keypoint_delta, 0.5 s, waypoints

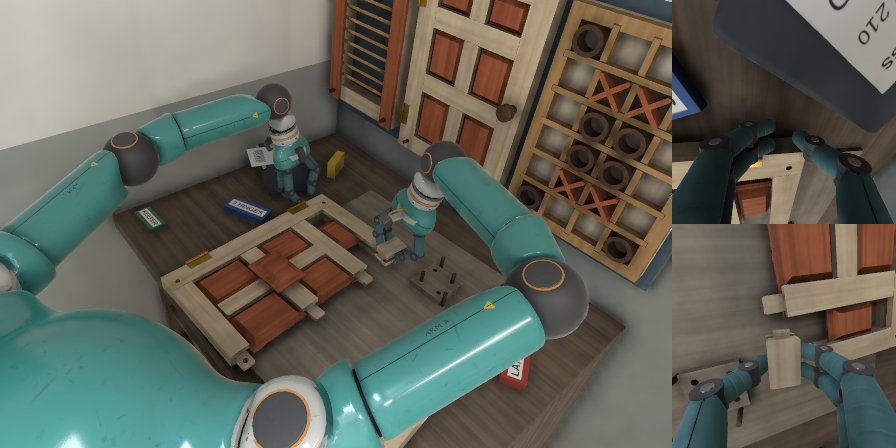R 150 669 724, -21 96 17, -59 -26 77, 26, tips 0 -22 144, 12 21 146, -12 21 146. L -30 704 932, 29 96 -1, 67 -19 72, 18, tips 0 18 146, 12 -17 147, -12 -17 147. Base. Camera 742, 4 65 76, 100 -6 0

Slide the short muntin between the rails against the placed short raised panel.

R506542476489496506501504478t500523490i500482494m500480493 L500499500503500504497502497t500500500i500500500m500500499 B500500500
